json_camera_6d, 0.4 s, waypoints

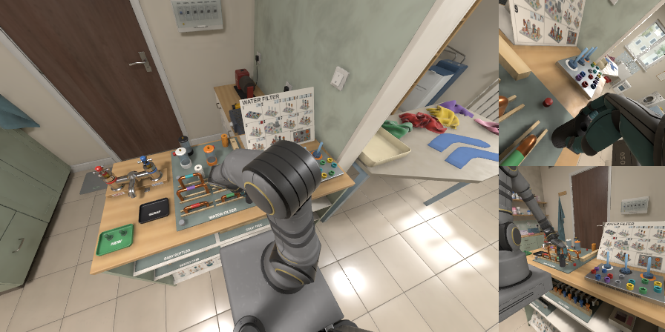R 1 113 694, 0 63 77, 94 -27 22, 28, tips 13 17 104, 18 58 105, 3 58 105. Base. Head -19 51. Camera 1543, 0 -63 -78
{"arm": {"position": [0.001, 0.113, 0.694], "rotation": [-0.354, -0.725, 0.591, 0.935, -0.273, 0.224], "gripper": 0.028, "thumb": [0.013, 0.017, 0.104], "index": [0.018, 0.058, 0.105], "middle": [0.003, 0.058, 0.105]}, "base": [0.000, 0.000, 0.000], "head": [-0.330, 0.890]}

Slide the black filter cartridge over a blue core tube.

{"arm": {"position": [0.054, 0.046, 0.682], "rotation": [-0.604, -0.618, 0.503, 0.797, -0.466, 0.383], "gripper": 0.013, "thumb": [0.014, 0.028, 0.102], "index": [0.017, 0.049, 0.103], "middle": [0.004, 0.056, 0.104]}, "base": [0.000, 0.000, 0.000], "head": [-0.329, 0.890]}
